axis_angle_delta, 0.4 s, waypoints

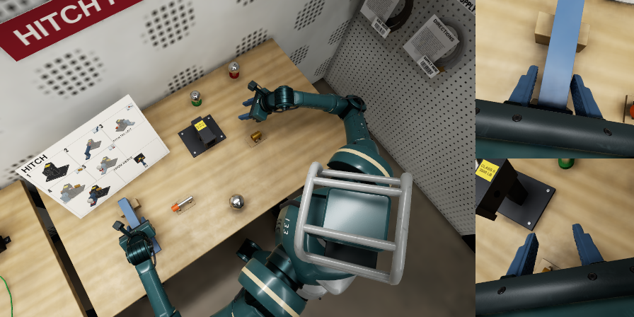R 494 -218 142, 57 26 -78, 42 -91 0, 49. L 521 354 49, 57 -15 -81, -27 -96 -1, 47. Base. Camera 174 214 1179, 20 -25 -95, -76 -65 1

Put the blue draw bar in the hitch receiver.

right position: 0.0 0.0 0.0
left position: 0.0 0.0 0.1; rotation: -0.48 0.19 0.86 0.1; gripper: 2.1
base: 0.0 0.0 0.0
